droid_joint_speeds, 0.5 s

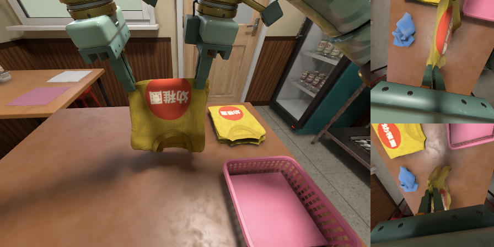R joints 132 22 -72 89 -127 135 -68, 554 -68 266, 14 11 -98, -99 1 -14, 7. L joints 134 25 -75 90 154 -130 26, 554 84 266, 14 -12 -98, -99 2 -15, 4. Torso joints 115. Base. Head -6 40. Camera 264 -7 391, 76 -8 -64, -10 -100 0

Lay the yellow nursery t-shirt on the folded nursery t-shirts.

[0.00, -0.01, 0.00, 0.00, 0.00, 0.00, 0.00, 0.95, 0.00, 0.01, 0.00, 0.01, 0.00, 0.00, 0.00, 1.00, 0.000, -0.001, -0.261, 0.000, 0.00, 0.00]
